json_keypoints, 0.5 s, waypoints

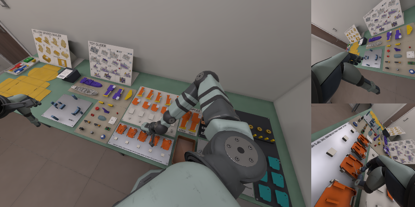R 388 -134 29, -1 1 -100, 90 43 -1, 4, tips 15 26 90, 15 49 92, 5 37 57, -8 35 50. L 520 213 389, 0 0 -100, -100 0 0, 81, tips 13 10 103, 18 -89 104, 3 -89 105, -11 -90 102. Base. Head -31 54. Camera 117 -38 748, 50 -30 -81, -52 -85 0
{"right": {"points": [388.7, -134.4, 148.6, 376.7, -138.7, 28.6, 398.4, -128.3, 28.5], "thumb": [14.7, 26.1, 90.2], "index": [15.1, 48.7, 92.2], "middle": [5.5, 36.8, 57.3], "ring": [-8.2, 34.8, 50.3]}, "left": {"points": [520.3, 212.9, 508.8, 469.7, 212.9, 388.9, 570.3, 212.9, 388.7], "thumb": [12.6, 10.3, 103.3], "index": [17.8, -89.0, 104.3], "middle": [3.4, -89.5, 105.3], "ring": [-10.6, -90.1, 102.1]}, "base": [0.0, 0.0, 0.000], "head": [-0.549, 0.948]}

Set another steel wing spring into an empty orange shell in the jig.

{"right": {"points": [386.3, -137.9, 145.0, 375.8, -138.6, 25.0, 395.5, -135.3, 24.9], "thumb": [14.8, 28.9, 89.2], "index": [15.4, 46.0, 89.8], "middle": [5.5, 36.8, 57.5], "ring": [-8.2, 33.9, 51.4]}, "left": {"points": [520.4, 212.8, 508.7, 470.0, 212.8, 388.8, 570.6, 212.8, 388.7]}, "base": [-0.2, 0.3, 0.000]}
